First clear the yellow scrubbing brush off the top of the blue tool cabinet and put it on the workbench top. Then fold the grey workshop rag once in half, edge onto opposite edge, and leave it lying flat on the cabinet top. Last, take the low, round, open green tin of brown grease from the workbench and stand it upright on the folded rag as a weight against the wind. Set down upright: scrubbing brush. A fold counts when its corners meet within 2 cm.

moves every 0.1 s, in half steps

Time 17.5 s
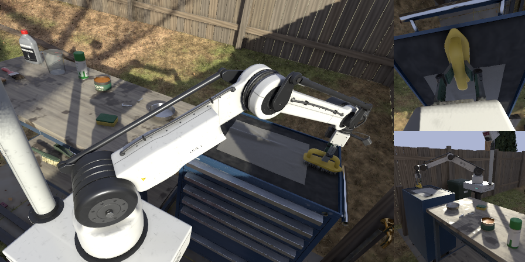C538 R659664431500600500455500411017e548566378

R461414511
R427414519
R395440530
R373466537
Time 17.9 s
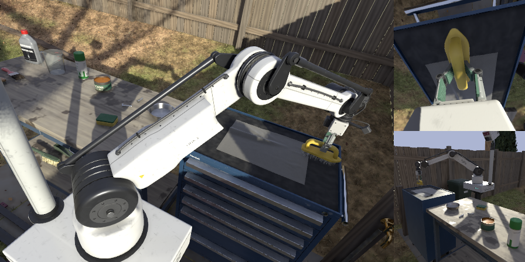C538 R650651434501600500455500411017e541554378

R361486541
R357496542
R355500540
R354500541
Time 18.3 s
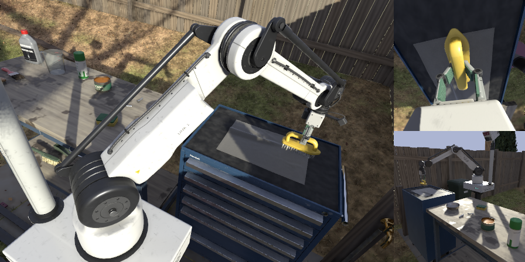C538 R628650440501600500455500411017e528541378

R354502541
R354500541
R354500541
R354500541
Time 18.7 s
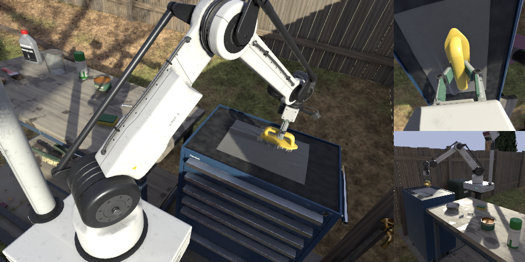C538 R605650447501600500455500411017e516531379

R354502541
R354502541
R355502540
R355500540
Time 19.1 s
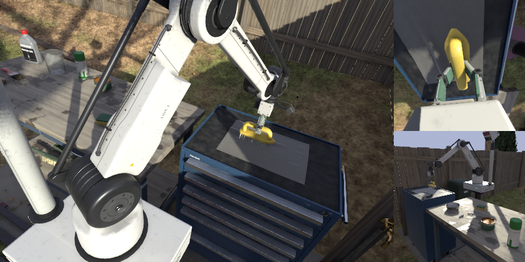C538 R582650453501600500455500411017e505525380

R355500540
R354500541
R354502541
R354502541
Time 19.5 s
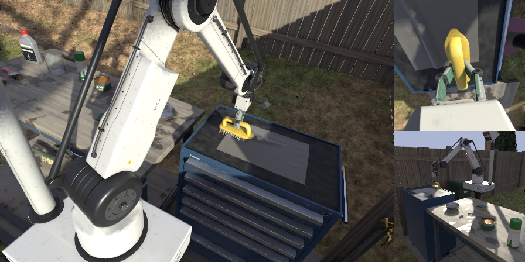C538 R559650460501600500455500411017e494520380

R357502542
R355500540
R355500540
R354500541
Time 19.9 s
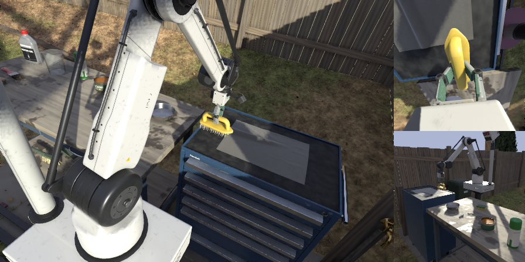C538 R537651466501600500455500411017e485518380

R354502541
R355502543
R355502540
R355500540
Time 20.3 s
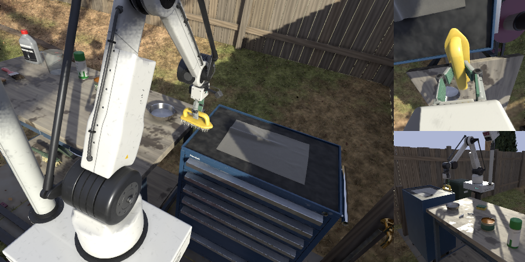C538 R514651473501600500455500411017e477516382

R355500540
R354500541
R354502541
R357506542
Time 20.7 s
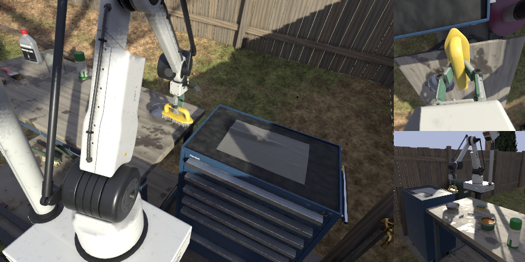C538 R491651479501600500455500411017e469516384

R358516541
R363532540
R372558536
R389582532
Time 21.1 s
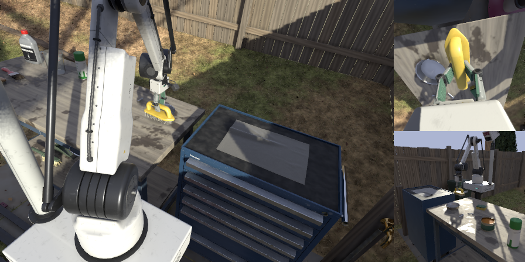C538 R469656486501600500455500411017e462519390

R414600525
R436606518
R458598511
R475582506
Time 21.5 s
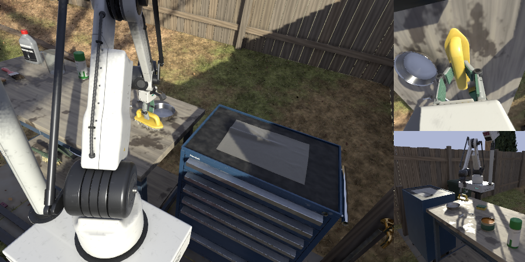C538 R457672489501600500455500411017e458527402

R487552502
hold
R498510501
hold
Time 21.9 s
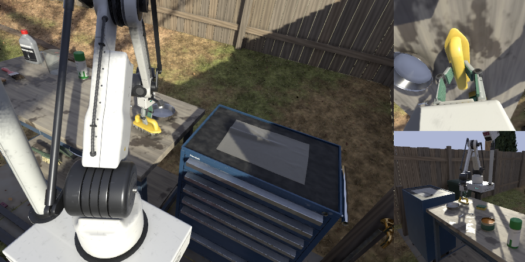C538 R455678489500600500455500411017e457530407

hold
hold
hold
R500504500
R500508500
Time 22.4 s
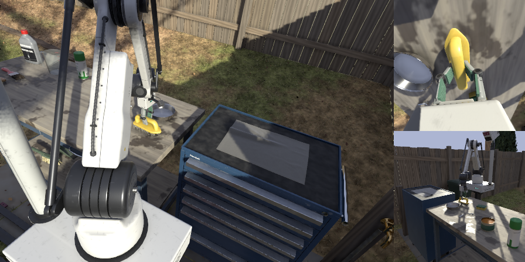C538 R456679489500600500455500411017e457531407

R500512500
R500514500
R500500500
hold
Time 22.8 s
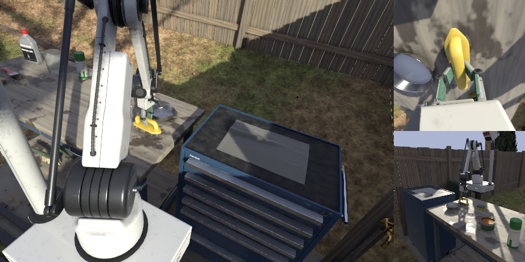C538 R456679489501600500455500411017e457531408

hold
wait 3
R500498500501500502540
R500498500501500502540
R500498500500500500539
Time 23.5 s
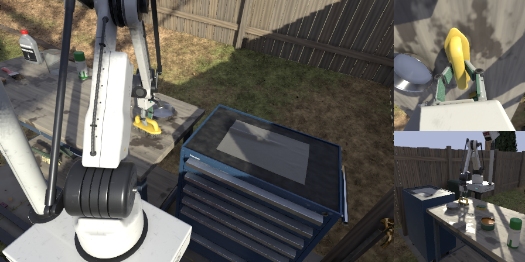C538 R456679489500600500455500411032e457531408

hold
hold
hold
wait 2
R508468497
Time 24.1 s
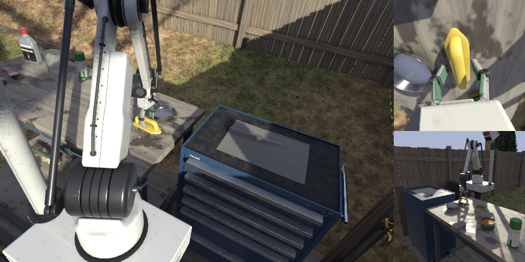C538 R456679489500600500455500411060e457531408

R518436491
R538406481
R560394470
R585408459501504502500
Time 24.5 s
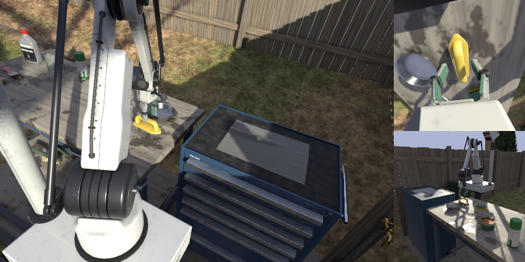C538 R460667487500600500455500411060e459524399

R603430448501510502500
R619458442500524500500
R625480440500536500496
R628492437499546498500
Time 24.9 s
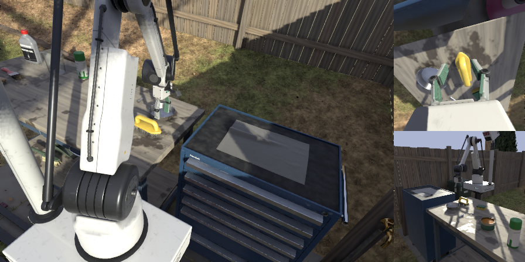C538 R478658479500600500447500415058e465518388

R628498437499550498494
R628500437499552498500
R628502437500552500495
R629502436500552500500
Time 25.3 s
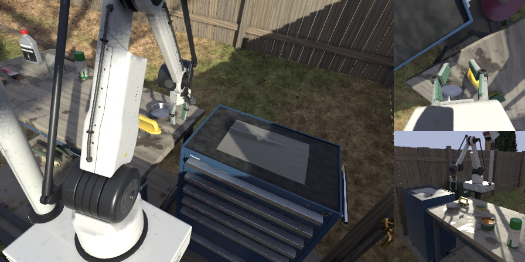C538 R498658469499600500425500433046e472516383

R629502436499550498496
R629502439499550498500
R629502439499550498496
R629502439499552498500
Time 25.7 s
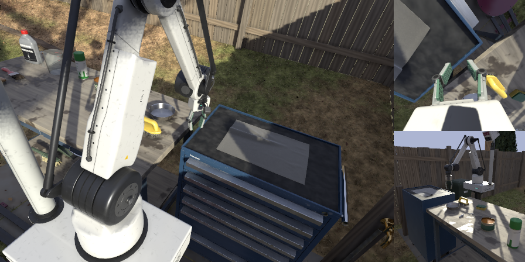C538 R518658460499600501410500456038e479516379

R629502436499552498495
R628502437499552498500
R628502437499552498496
R628502437500552500500
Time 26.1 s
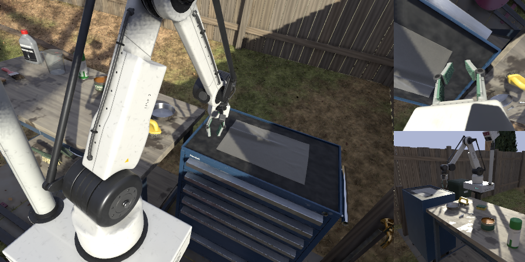C538 R538659450500600500401500483029e487516376

R628502437500552500496
R629502436500550500500
R629502436499550498495
R631502438499550498500
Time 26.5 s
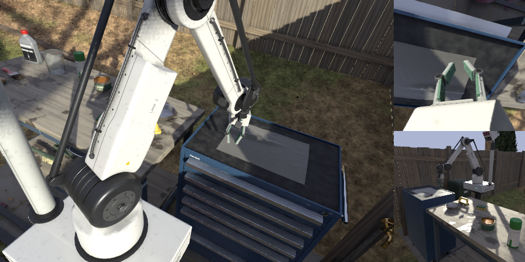C538 R559659440499600501401499511019e495518374

R629500439499552498500
R628500437499552498500
R628502437499552498500
R629502436499552498500
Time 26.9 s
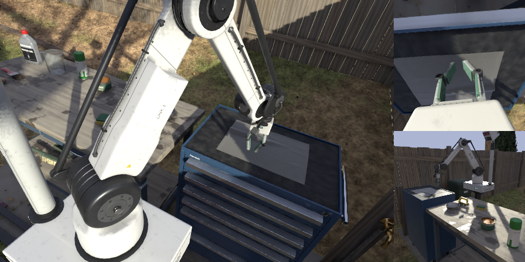C538 R579659430499600500408499539019e504521371

R629502436499552498500
R629504436500552500500
R628506437500550500500
R628514437500550500500
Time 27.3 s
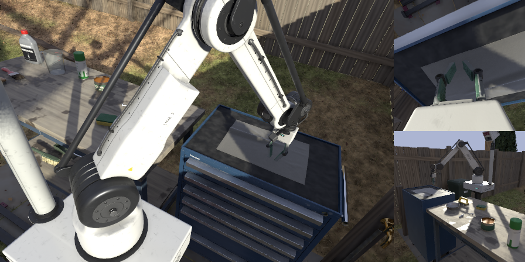C538 R599660420499600500422499563019e515526369

R626522438499548498500
R620538443499534498500
R611548448499520498500
R589552456
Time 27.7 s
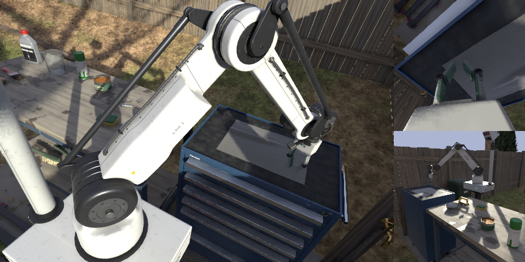C538 R618665411499600500437499578019e527534367

R569550466
R542534479
R522520489
hold
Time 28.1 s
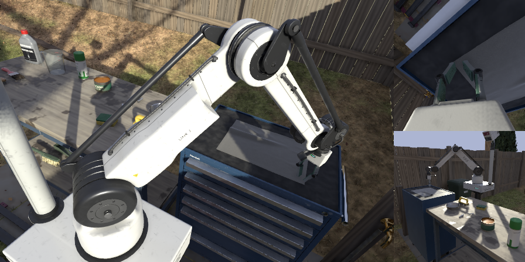C538 R627671407499600500438499579019e533540367

hold
hold
R500502500
R500512500
R500524500
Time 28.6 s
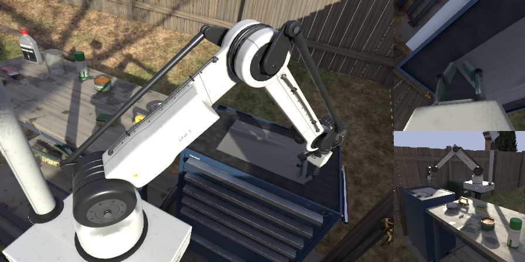C538 R627672407500600500438500579019e534540367

R500534500
R500536500
R500528500500498500500
R500518500
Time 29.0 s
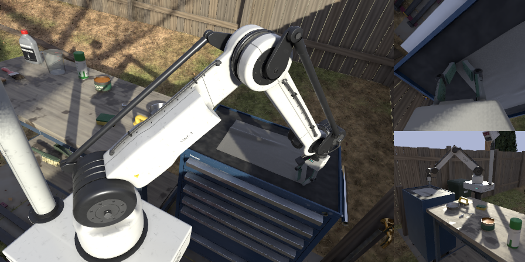C538 R627677407500600500438500578019e536543368

R500512500
R500510500
hold
R500508500500500500492
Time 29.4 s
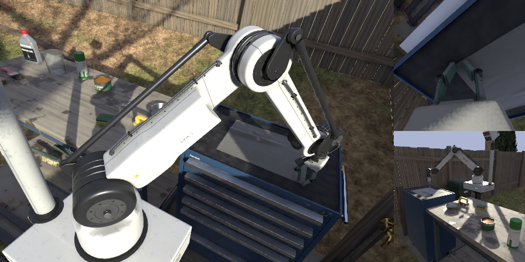C538 R627677407500600500437500578019e536543368

R498506501
R498506504500500500490
R496506505
R495506506500500500496
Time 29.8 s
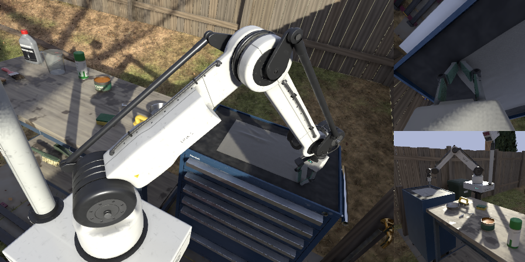C538 R627677407500600500438500578009e536543368

R496506508
R496506508
R496506508
R496506508
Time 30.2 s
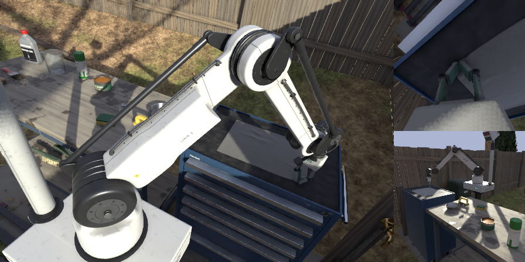C538 R626677408500600500438500578003e536543369

R495506506
hold
hold
hold
